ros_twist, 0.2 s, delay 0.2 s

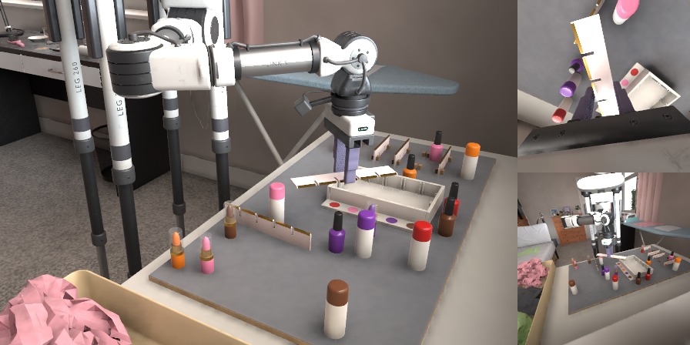R 691 30 143, 0 1 -100, -91 41 0, 35. Base. Camera 1224 -638 540, -69 59 -43, 65 76 0

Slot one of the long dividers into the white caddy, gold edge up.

twist: {linear: {x: -0.045, y: 0.147, z: -0.003}, angular: {x: -0.01, y: 0.00, z: 0.72}}
gripper: {position: 0.028}
cmd_vel: {linear: {x: 0.000, y: 0.000}, angular: {z: 0.00}}
